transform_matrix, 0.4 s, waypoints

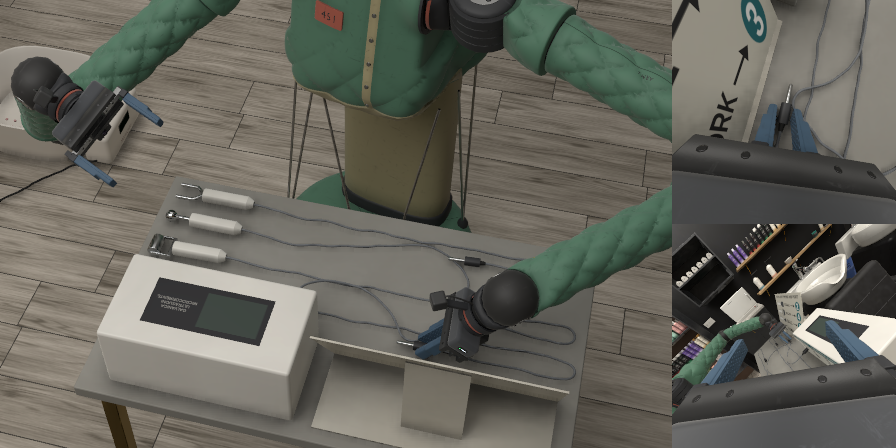R 717 -110 330, 20 97 -12, 88 -23 -42, 110. L 650 385 17, 15 -58 -80, -97 -25 0, 21. Camera 1683 736 1595, -58 -29 -76, -44 90 -1
right matrix: 0.435 0.879 0.196 0.717 0.024 -0.229 0.973 -0.110 0.900 -0.419 -0.121 0.330; gripper: 0.110
left matrix: 0.203 -0.967 0.151 0.650 -0.771 -0.253 -0.584 0.385 0.604 0.003 -0.797 0.017; gripper: 0.021

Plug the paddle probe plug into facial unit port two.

right matrix: 0.434 0.879 0.196 0.717 0.023 -0.228 0.973 -0.109 0.901 -0.418 -0.119 0.330
left matrix: 0.203 -0.967 0.151 0.650 -0.771 -0.253 -0.585 0.385 0.604 0.002 -0.797 0.017; gripper: 0.000
